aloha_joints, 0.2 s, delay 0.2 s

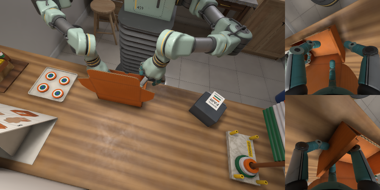R joints 90 34 -95 96 -113 87 125, 534 -114 20, 6 21 -98, -3 98 21, 6, tips 0 -17 132, 1 4 132, -10 5 131. L joints 94 30 -86 94 -111 102 131, 517 83 108, -2 -23 -97, -14 96 -23, 70, tips 0 43 145, 37 -22 146, -37 -21 145. Torso joints 256. Base. Camera 889 95 633, -50 -1 -87, -21 97 11
[1.648, 0.525, -1.496, 1.641, -1.934, 1.778, 2.279, 0.49, 0.000, 0.043, 0.145, 0.037, -0.022, 0.146, -0.037, -0.021, 0.145, 1.563, 0.587, -1.650, 1.670, -1.976, 1.510, 2.178, 0.04, 0.000, -0.017, 0.132, 0.001, 0.004, 0.132, -0.010, 0.005, 0.131, 0.256, 0.000, 0.000, 0.000]

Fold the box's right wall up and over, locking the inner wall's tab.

[1.293, 0.642, -1.141, 1.760, -1.725, 1.443, 2.611, 0.48, 0.000, 0.041, 0.144, 0.037, -0.021, 0.145, -0.037, -0.022, 0.144, 1.558, 0.587, -1.648, 1.668, -1.974, 1.506, 2.178, 0.00, 0.000, -0.012, 0.129, -0.005, -0.003, 0.127, -0.006, 0.003, 0.128, 0.256, 0.000, 0.000, 0.000]
